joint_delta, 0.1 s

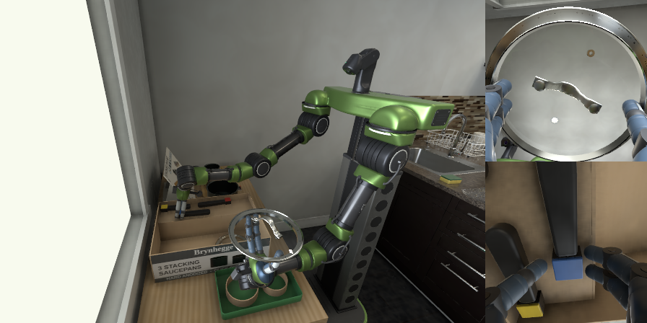R joints -16 58 42 -42 -100 -74, 782 -105 129, 21 -1 -98, 5 100 0, 40, tips 0 -29 146, 12 28 147, -12 28 146. L joints 9 17 79 -140 -87 86, 553 369 365, 0 0 100, -17 99 0, 122, tips 0 72 147, 12 -67 149, -12 -68 149. Torso joints 557. Base. Camera 730 784 768, -24 -88 -40, -97 25 3

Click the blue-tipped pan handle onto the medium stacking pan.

R500497506500497498501t500500500i500500500m500499500 L500500502500502499504t500527484i500477489m500477489 B500500500
